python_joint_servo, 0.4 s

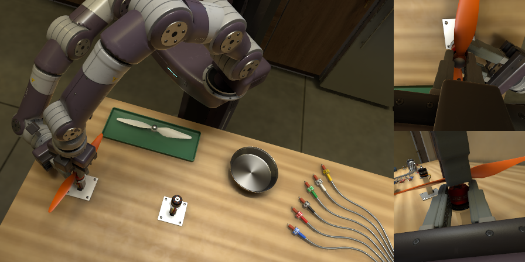R joints -16 100 -7 51 -81 -93 -145, 499 166 935, -18 97 13, 98 18 -1, 28. L joints -3 37 14 90 0 39 31, 499 168 968, 0 0 -100, 47 -88 0, 19. Torso joints 758. Base. Camera 601 551 1795, -44 -32 -84, -79 59 18
right.servo_j([-0.280, 1.748, -0.115, 0.891, -1.420, -1.621, -2.522])
right.gripper.move(0.028)
left.servo_j([-0.049, 0.643, 0.248, 1.574, -0.002, 0.675, 0.536])
left.gripper.move(0.019)
torso.move(0.758)
base.move(0.000, 0.000, 0.000)

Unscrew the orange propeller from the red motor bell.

right.servo_j([-0.280, 1.748, -0.115, 0.892, -1.417, -1.620, -2.517])
right.gripper.move(0.000)
left.servo_j([-0.048, 0.642, 0.251, 1.569, 0.000, 0.679, 0.925])
left.gripper.move(0.032)
